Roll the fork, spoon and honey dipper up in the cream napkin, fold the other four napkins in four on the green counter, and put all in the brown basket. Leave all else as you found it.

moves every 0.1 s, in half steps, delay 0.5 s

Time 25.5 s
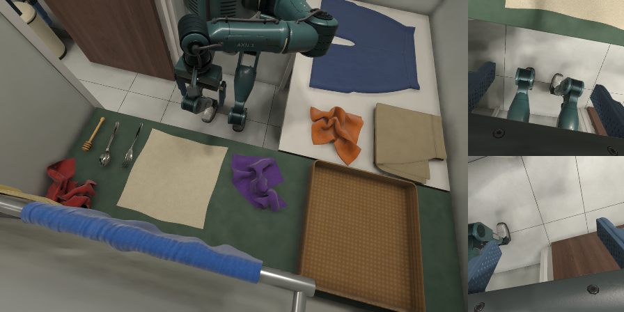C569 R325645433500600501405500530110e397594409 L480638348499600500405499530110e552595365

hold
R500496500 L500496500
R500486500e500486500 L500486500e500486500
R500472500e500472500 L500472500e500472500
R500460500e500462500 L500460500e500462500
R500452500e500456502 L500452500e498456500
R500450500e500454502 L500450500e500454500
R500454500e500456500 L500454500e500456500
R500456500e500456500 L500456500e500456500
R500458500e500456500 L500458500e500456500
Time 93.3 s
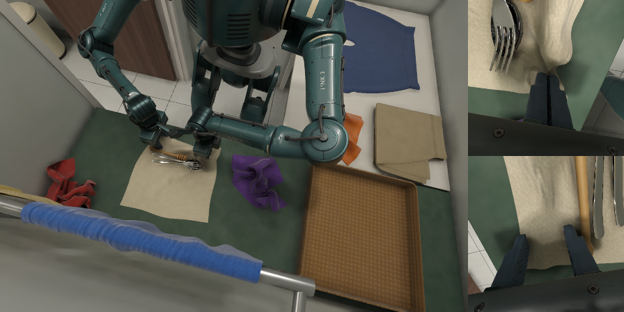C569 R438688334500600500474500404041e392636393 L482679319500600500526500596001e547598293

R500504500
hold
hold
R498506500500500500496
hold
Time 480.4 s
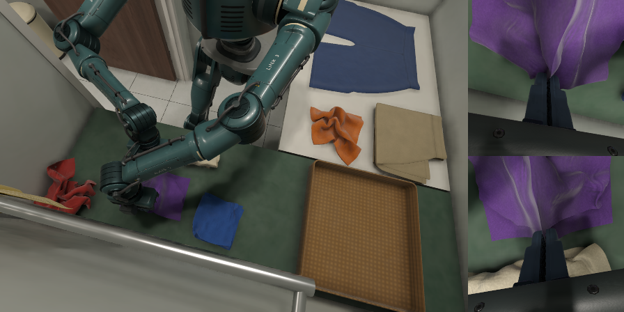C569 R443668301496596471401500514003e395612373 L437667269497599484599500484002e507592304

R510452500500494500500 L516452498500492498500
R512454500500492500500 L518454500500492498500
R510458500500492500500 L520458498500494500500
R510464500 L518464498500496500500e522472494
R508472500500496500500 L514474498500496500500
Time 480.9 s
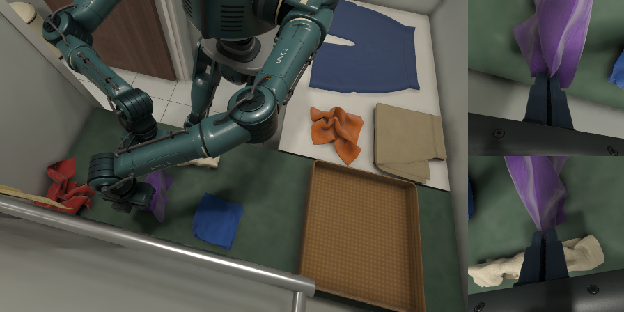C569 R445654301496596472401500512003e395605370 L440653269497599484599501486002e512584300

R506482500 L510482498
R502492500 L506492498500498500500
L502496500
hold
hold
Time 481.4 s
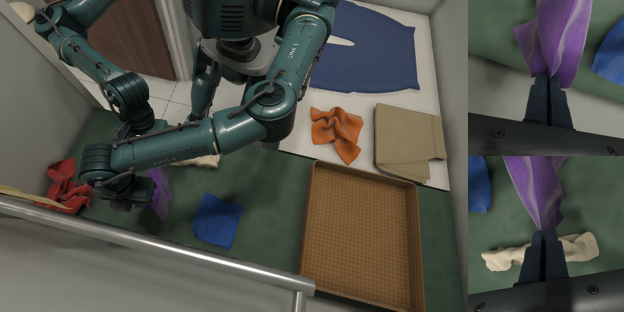C569 R448643301498596471400500507003e396601368 L444641269498599484600500491002e517577298

R500500500
hold
hold
hold
hold
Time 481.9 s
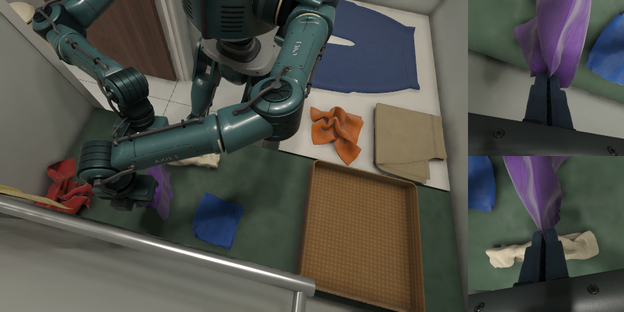C569 R448641301498596471400500506003e396600368 L445639269499599484600500493002e518576298

hold
hold
hold
hold
hold
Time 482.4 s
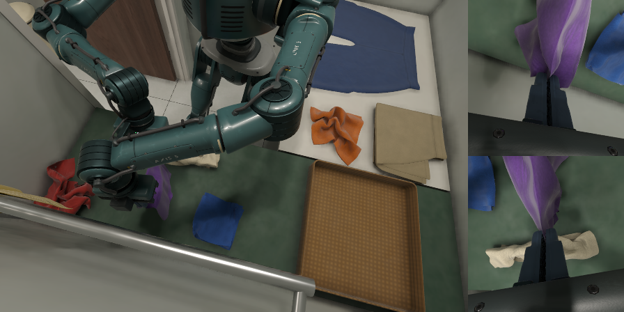C569 R448641301498596471400500506003e396600368 L445640269499599484600500492002e518576298

hold
hold
hold
hold
hold
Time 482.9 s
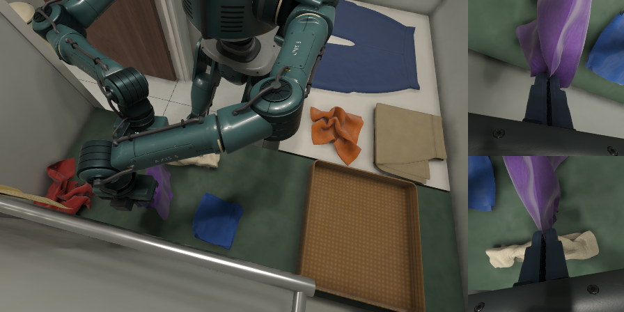C569 R448641301498596471400500506003e396600368 L445640269499599484600500492002e518576298

hold
hold
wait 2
R506498502500494500500 L512498500500494500500
R512496502500488500500 L526496500500488500500
R522492502500482500500 L542494500500482500500
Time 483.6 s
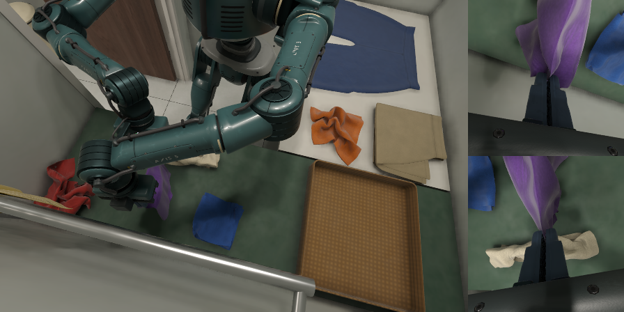C569 R448641301498596471400500506003e396600368 L445640269499599484600500492002e518576298

R526490502500478500500 L552494500500478500500
R528490502500476500500 L558492501500474500500
R530492502500474500500 L558492503500474498500
R530494500500474500500 L556494503500474498500e546482494
R530494500500474500500 L556496503500474500500
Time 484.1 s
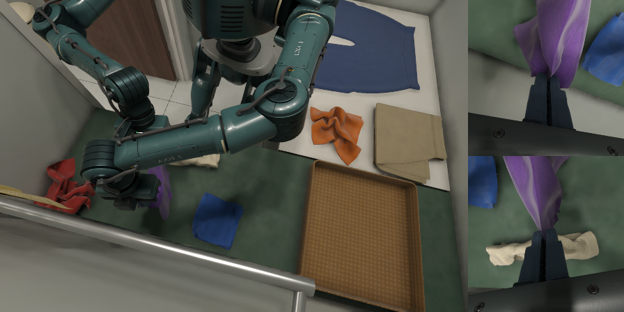C569 R450640301500596471400500500003e396600367 L449639269499599484600500498002e523575297

R530496500500476500500 L556496503500476500500
R530496498500476498500 L556498505500476500500
R530496496498474500500e510490490 L556498505500474500500
R530498496498474500500 L556498505500474498500
R532500496500474500500 L558498507500474498500
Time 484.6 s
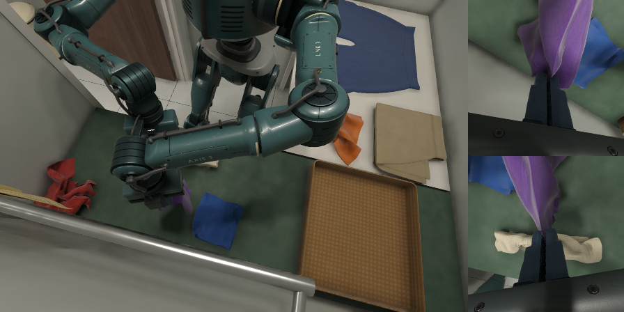C569 R458638301507596472403500476003e399599365 L464637270503599484598500522002e537571294

R532502496500476500500 L556500507500476500500
R534502494500476500500 L556502509500476500500
R534502494500476500500 L558502511500474498500e548490508
R534502494500476500500 L558502511500474498500
R534502494500474500500 L556502513500474500500
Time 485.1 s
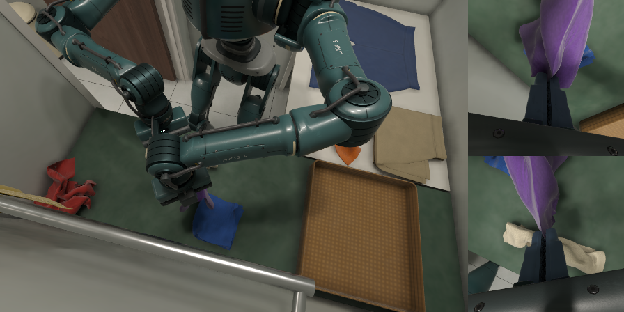C569 R466637301514595473411500454003e403597362 L480636271507599485590500545002e550570294

R536502494500474500500 L556504513500476500500
R536504492500474500500 L558504513500474500500
R536504492500476500500 L556504513500474500500
R536506492500476500500 L554506513502476498500
R536506492500476500500 L554506513502476498500
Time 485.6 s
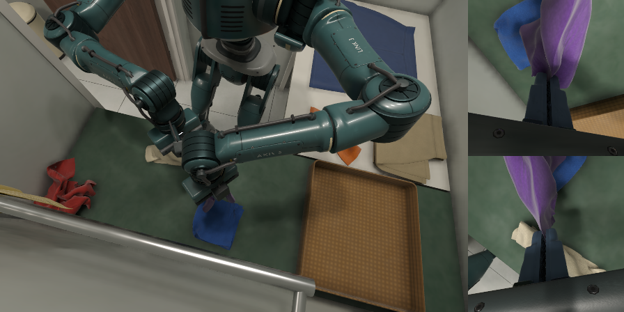C569 R476638299520595477424500434003e409598358 L495637274511599487577501564002e564569296

R536506492500474500500 L554506513500474500500
R536506494498474500500 L552508512500474500500
R536510492498476500500 L548510512500474500500
R534516490500476500500 L548514510500474498500
R534522488500476500500 L546522510500476498500
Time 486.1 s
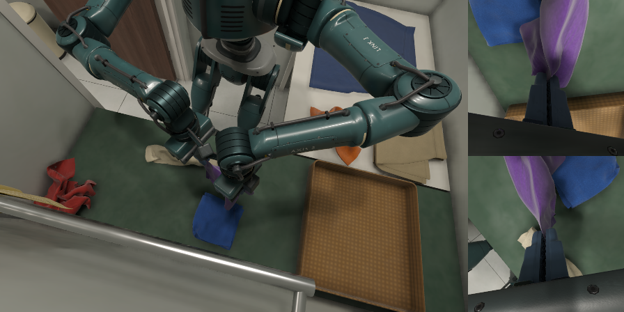C569 R485639297524595483442500418003e417598354 L511638278514599490559500581002e577571300

R530530486500478500500 L540532508500478500500
R524536484500480500500 L534536506500480500500
R518530488500484500500 L524530504500484500500e516506510
R512520492498490500500 L516520502500490500500
R506510496 L508510502
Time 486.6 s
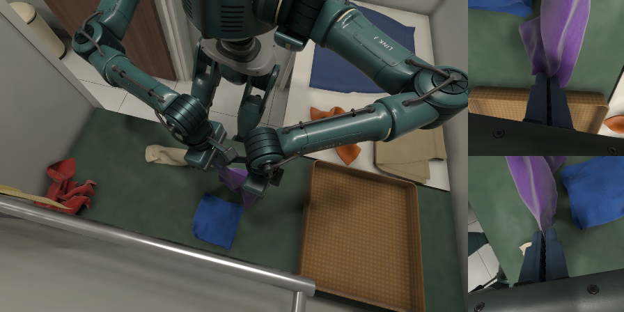C569 R495642294528595489463500407003e427599351 L525641281516599493538500592002e588575305

hold
hold
hold
hold
hold
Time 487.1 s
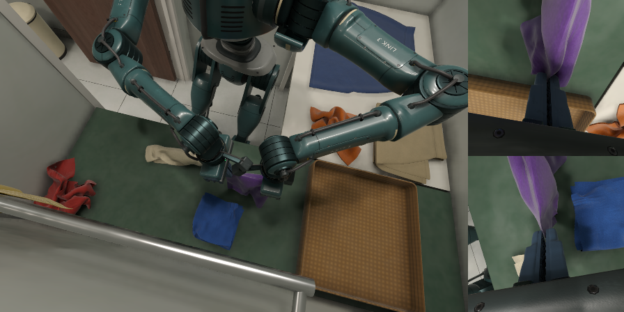C569 R501650291529595493477500403003e434601350 L532649282516599496524500597002e592577308

hold
hold
R496502488 L496500488
R492504476502500500500 L494502476500498500500
R492510476 L494510476
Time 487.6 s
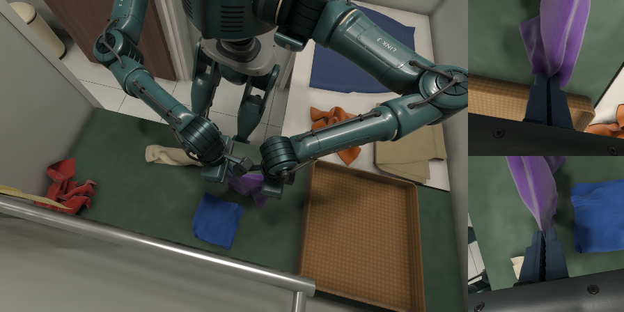C569 R501650291529595493477499403003e434601350 L532649282516599496525500597002e592577308

R496516484500500502500 L496518486498500500500
R500528498496500502500 L500528500496500502500
R504536512 L504536512496500502500
R506536522496500502500e482514506 L508534522496500502500
R508530528494500502500e478514506 L510528530496500502500
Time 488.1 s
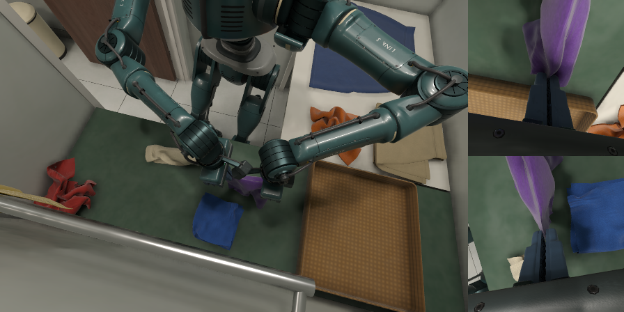C569 R500650288529595493477500403003e437601350 L531649279516599496524500597002e590577306

R510524534494500502500 L510524534494500502500
R510522538496500500500 L510524538
R510522536496500500500 L510522536496500500500
R510524534496500502500 L512522534494498500500
R512524534496500502500 L512524534494498502500
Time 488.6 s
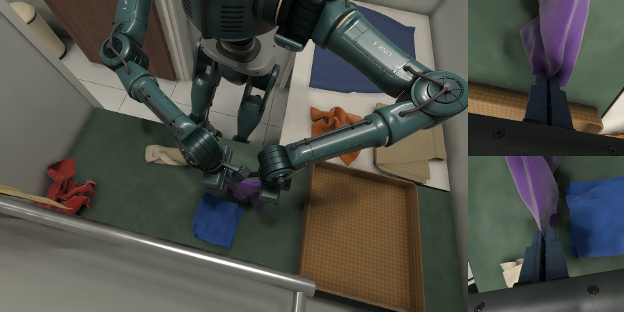C569 R500659290528596491477497403003e434605351 L531657281515599493524504597002e592580307

R510524532494500502500 L510524534496500502500
R508526532494500502500 L510526534496500502500
R510526532494500502500 L510524532494500502500
R510526534494498502500 L510524532494500502500
R510524532 L510524532494500502500
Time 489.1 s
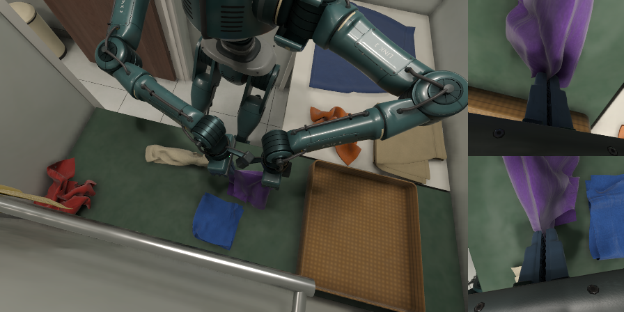C569 R503665300527595486477492403003e429610354 L534664291514598487523509597002e596583310

R510524532496500502500 L510526534494500502500
R510526534494500502500 L510526532494500502500e506520510
R510526532494500500500 L510524532e506522510
R508526532496500500500 L510524532496500500500
R508526532496500502500 L510526532494500502500
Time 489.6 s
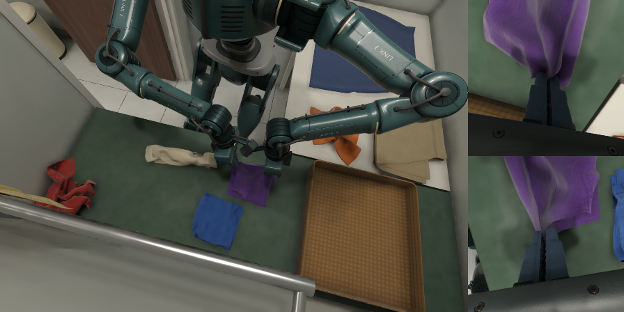C569 R506672309525595481478486403003e427614356 L537670300512598483524514596002e599586313

R510526532496500502500 L510526532494500502500
R510522530496500502500 L510522530e506520508
R508520524e502508502 L508518524496500500500
R506516518498500500500 L506514518
R504510512498500500500 L504512514
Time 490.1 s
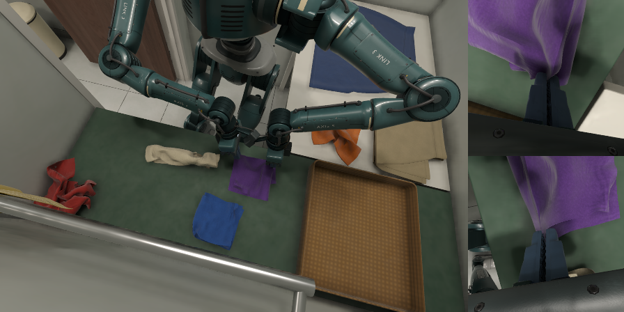C569 R509679318524594476478482404003e426619358 L540678309511597478524519595002e600590315

hold
hold
hold
R498490498 L500490496
R496480492 L498480490
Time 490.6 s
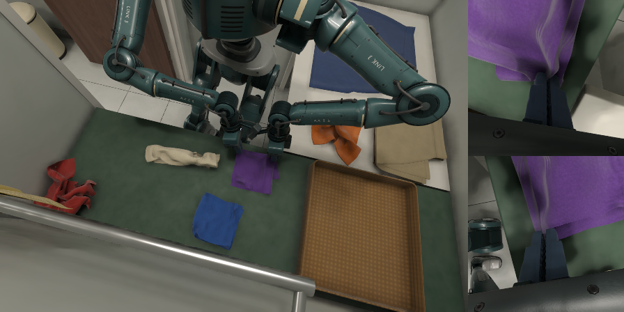C569 R511684324523593473478478405003e427621360 L542683315510596474523523595002e601594316

R496470486502500500500 L496470484502500500500
R494462482504500500500 L496462482504500500500
R494458478 L494460478504500498500
R494460476502500498500 L492460476
R492462476504500498500 L494462474502500498500
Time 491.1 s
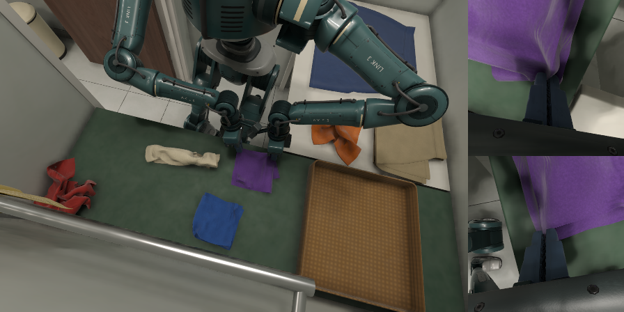C569 R511683324523593473478478405003e426621359 L542682315510596475523522595002e601593316

R492464476 L492464474504500500500
R492464474504500500500 L492464474504500500500
R492464472 L492464472504500498500
R490464470504500498500 L492466470
R490466470504500498500 L490466468504500498500
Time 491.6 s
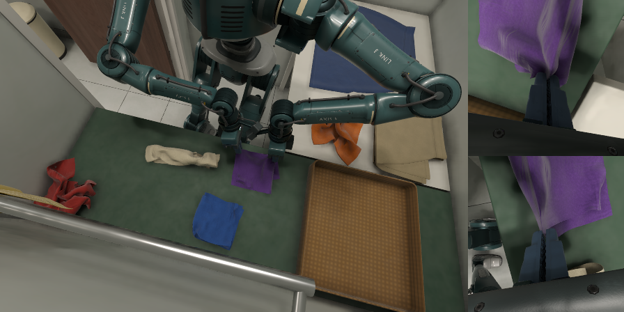C569 R509673319524594476478481404003e425615357 L540672310511597477524520595002e604589318

R490466466504500500500 L490468466
R490468466504500500500 L490470466504500500500
R490470466 L490470464
R488472466502500498500 L488472464502498498500
R488476462504500498500 L488476462502498498500
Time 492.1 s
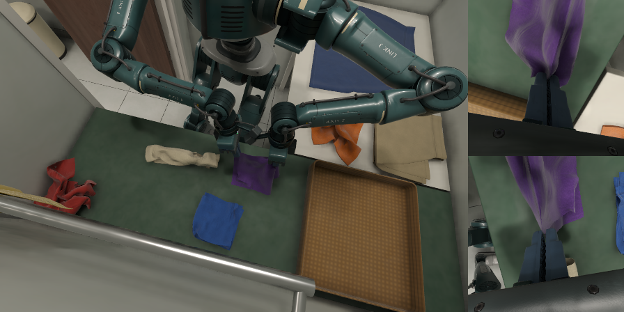C569 R507663311525595479478485404003e425610355 L538662302512597481524516596002e603587317

R486478458e508492498 L488480458502500498500e482486482
R486478452e514476490 L488482452
R484480448 L483480446
R484482450 L484482450
R486488458 L486488456
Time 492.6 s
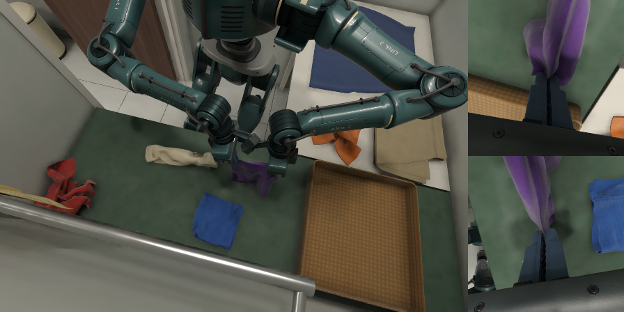C569 R504655302526595482478488403003e428605352 L535653293513598484524512596002e600585314

R490496470496500502500 L492496470496500502500
R496508484492500502500 L496510484492500502500
R498530492488502504500 L498532494488500504500
R498546498486502504500 L500546500486500504500
R502538506486500504500 L504538508486500504500
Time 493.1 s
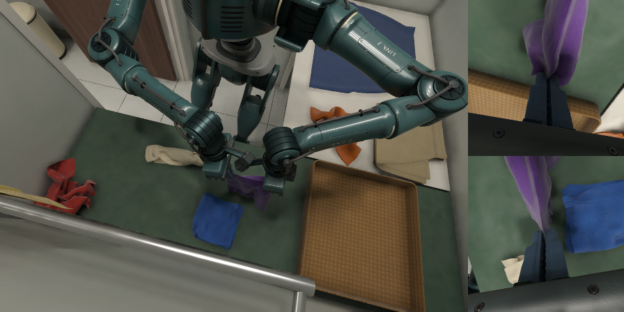C569 R500650289526595483478489403003e432600350 L531648280513598485524511596002e594583309

R504522518486500504500 L506520518486500504500
R510508534488500504500 L510508534488500504500
R514506546490500502500 L514504546490500502500
R514506550492500502500e480502506 L516504550492500502500
R514506550494500502500e486500504 L514504548494500502500
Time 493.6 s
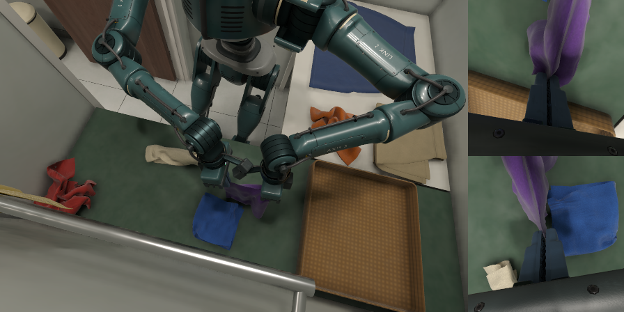C569 R499656285524594475478480405003e431604351 L530655277511597476523521595002e595585310

R514504546 L514506548
R514506544 L514506544
R512506540 L514504540
R510504534 L510504534
R508504526 L508504526
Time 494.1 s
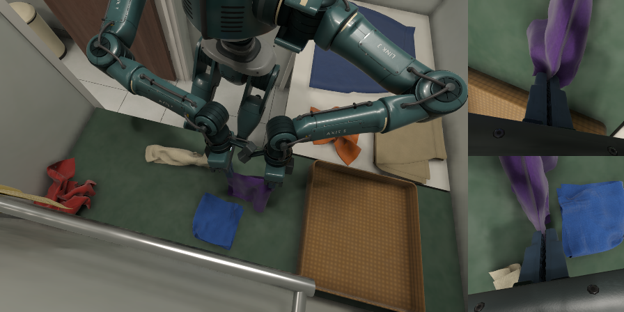C569 R502658296521591465478470407003e425605353 L533657287508594467523531592002e602586316

R506504518 L506502518
R504502510
L500500502
L500500500
hold
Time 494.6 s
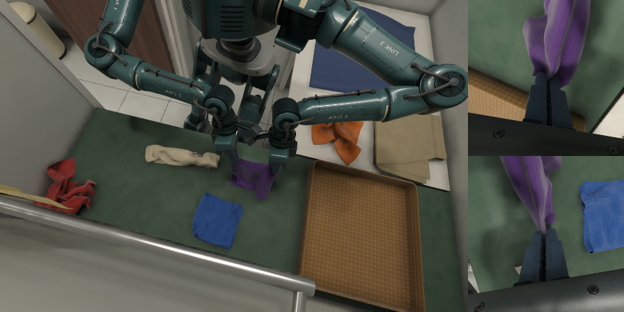C569 R505660307521591464478469408003e424607354 L537659298508594466523531592002e605587319

hold
hold
R500490504506500498500 L500492506504500498500
R500480512512498496500 L500482512512500496500
R500472520520500494500 L500472520520500494500
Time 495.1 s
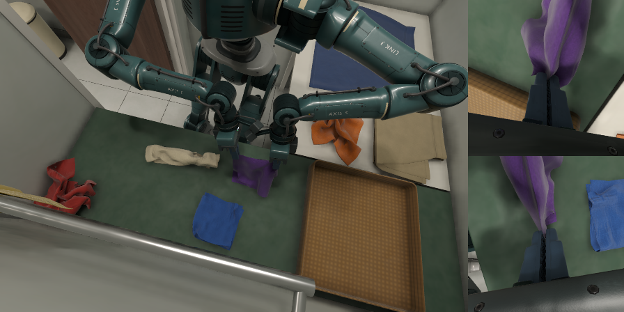C569 R506660308521591465478469407003e424607354 L537659300508594466523531592002e605587320

R500468526528500494500 L500468526526500492500
R500474530530498492500 L502474532530500492500
R502482536530498492500 L502482536530500492500
R502490544530500492500 L502490544530500492500
R504494550530500492500 L504494550530498490500
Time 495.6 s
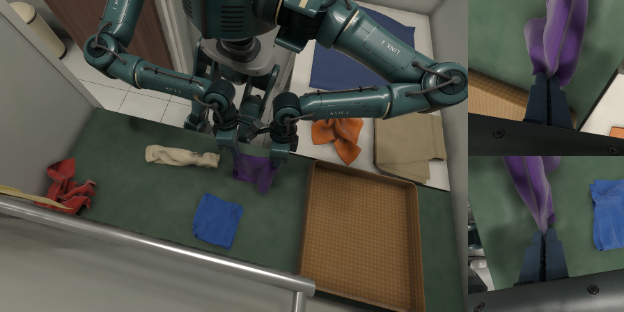C569 R506656311523593473478478405003e424606354 L537655302510596474524523595002e605586319

R504496550530500492500 L504494550530498490500
R502498542528500492500 L504498542530500492500e486494484
R500512526522502492500 L502512526524500492500
R500528510516502492500 L500526510516500492500
R498536498510500492500 L500536500508502492500
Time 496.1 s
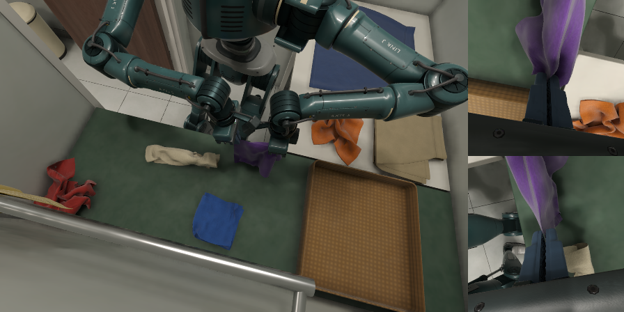C569 R507652322531595500478507403003e423608355 L538651313518598502524494597002e602585316

R496534490504500494500 L498534490502502494500
R492524474 L492524474
R488514458498502498500 L488514458498500498500
R486508448496500498500e506488492 L486510448
R481508446496500500500 L483510446496502498500
